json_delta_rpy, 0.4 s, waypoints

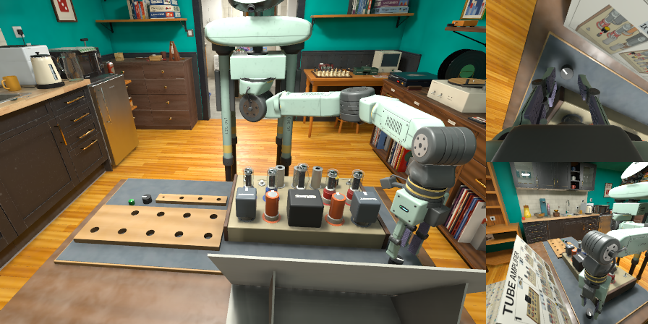R 782 314 71, -1 0 -100, 44 -90 0, 39. Base. Camera 1203 -13 514, -88 -4 -48, -4 100 -2

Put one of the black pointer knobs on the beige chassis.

{"arm": {"position": {"x": 0.2, "y": 0.2, "z": -33.1}, "rotation": {"roll": 0.2, "pitch": -0.3, "yaw": 0.0}}, "base": {"forward": -0.1, "left": 0.2, "turn_left": 0.0}}
